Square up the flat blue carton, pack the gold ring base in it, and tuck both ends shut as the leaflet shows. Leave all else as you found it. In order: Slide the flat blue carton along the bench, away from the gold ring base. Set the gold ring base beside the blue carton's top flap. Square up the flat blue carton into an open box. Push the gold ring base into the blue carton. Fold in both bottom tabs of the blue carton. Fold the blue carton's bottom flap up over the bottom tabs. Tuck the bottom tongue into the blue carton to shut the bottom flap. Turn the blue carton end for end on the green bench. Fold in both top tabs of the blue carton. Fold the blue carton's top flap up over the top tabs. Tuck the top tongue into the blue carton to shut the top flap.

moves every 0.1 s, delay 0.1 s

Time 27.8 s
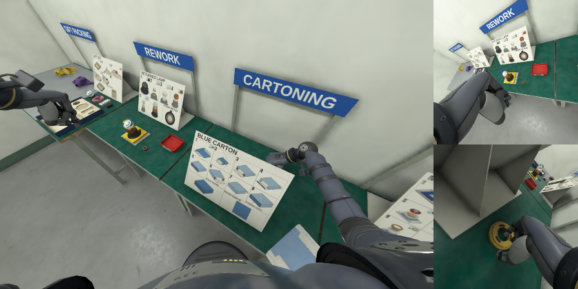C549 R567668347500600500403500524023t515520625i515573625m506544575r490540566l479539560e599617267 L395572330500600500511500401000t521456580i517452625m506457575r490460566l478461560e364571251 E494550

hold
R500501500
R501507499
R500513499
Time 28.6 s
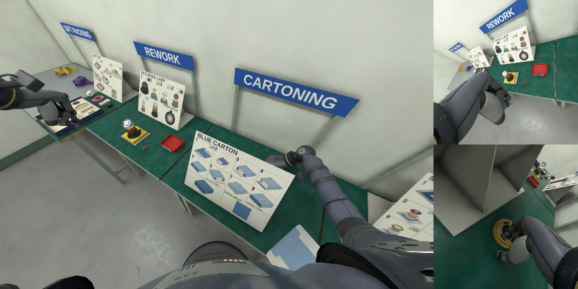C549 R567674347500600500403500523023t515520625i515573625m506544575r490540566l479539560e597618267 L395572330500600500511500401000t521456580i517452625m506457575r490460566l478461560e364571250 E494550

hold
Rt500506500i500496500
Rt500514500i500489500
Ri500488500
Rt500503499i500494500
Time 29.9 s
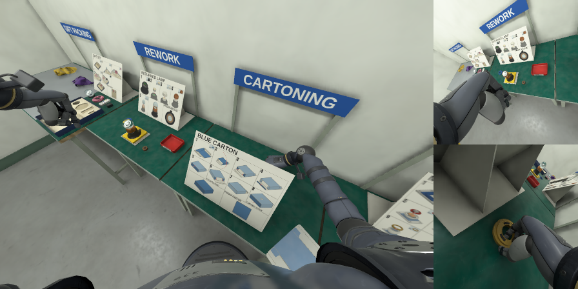C549 R567674347500600500403500523007t515532624i515563625m506544570r491540561l479539555e597618267 L395572330500600500511500401000t521456580i517452625m506457575r490460566l478461560e364571250 E494550

R500489500m500500497r500501497l500501498
R500478500e503498499
R500467500m500500497r499501498l500501498
R500460499
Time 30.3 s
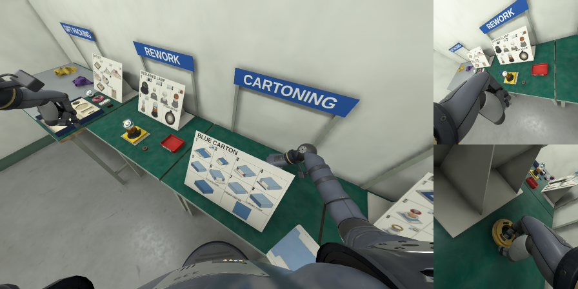C549 R567667347500600500403500524007t515532624i516563625m507544566r491541558l479540553e599617267 L395572330500600500511500401000t521456580i517452625m506457575r490460566l478461560e364571250 E494550

R501457500m500501498r499501499l500501499
R500459500
R500469500
R500480500m500500499r500501499
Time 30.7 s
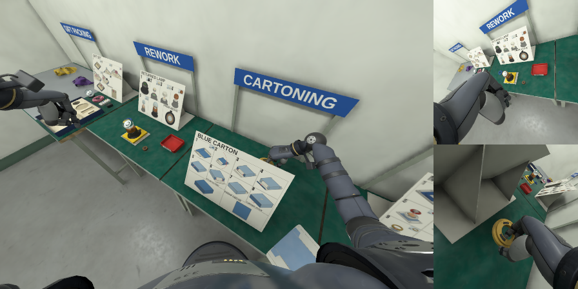C549 R567650347500600501403500524007t515532624i516563625m507545564r490542557l478541551e603613268 L395572330500600500511500401000t521456580i517452625m506457575r490460566l478461560e364571250 E494550

R500491500
R500497500
hold
hold
B499500497
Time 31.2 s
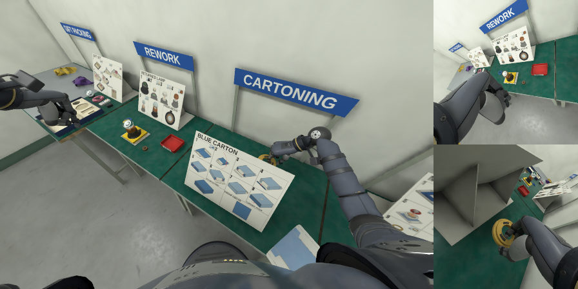C549 R567646347500600500403500524007t515532624i516563625m507545563r490543556l478542551e604613268 L395572330500600500511500401000t521456580i517452625m506457575r490460566l478461560e364571250 E494550

B494500488
B488500475
L502499498 B482501462
R503499497 L503498498 B476501450
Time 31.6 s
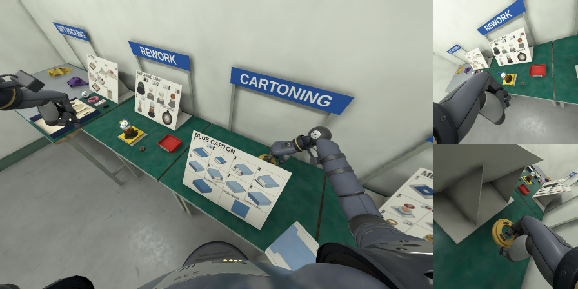C550 R568647346500600500403500523007t515532624i516563625m507545563r490543556l478542551e605613265 L395572330500600500511500401000t521456580i517452625m506457575r490460566l478461560e366571251 E494550

B471502441
L501499499 B467502434
B465502429
B463502426
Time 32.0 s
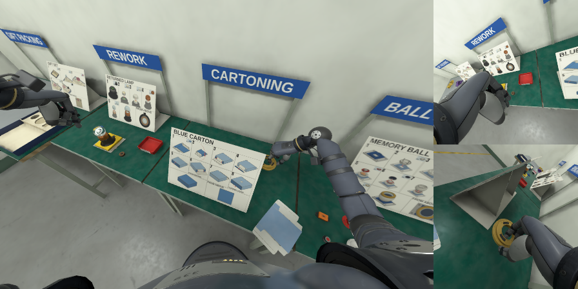C550 R568647346500600500403500523007t515532624i516563625m507545563r490543556l478542551e604613268 L395572331500600500511500401000t521456580i517452625m506457575r490460566l478461560e364571251 E494550

R500499499 B462503423
B463503423
B465503428
R499500500 B467502435
